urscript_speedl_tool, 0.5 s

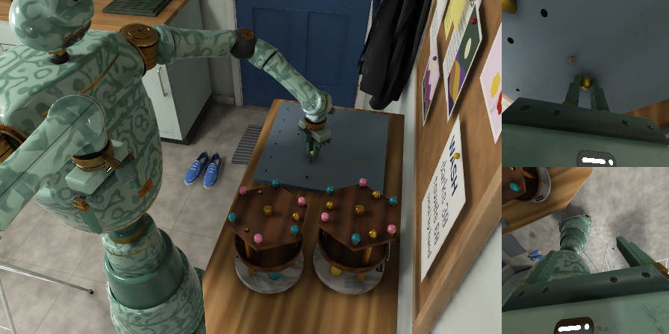R -291 597 503, 0 100 0, -41 0 -91, 110. L 164 972 1019, 0 100 0, 53 0 -85, 19. Base. Camera 1016, -4 71 70, 100 5 0

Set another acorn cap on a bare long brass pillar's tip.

speedl(in_tool([0.000, 0.000, 0.000, 0.00, 0.00, 0.00]), a=5) # right
rq_move(0) # right
speedl(in_tool([-0.126, 0.091, -0.155, -0.01, 0.00, 0.47]), a=5) # left
rq_move(255) # left
set_base([0.000, 0.000, 0.000])
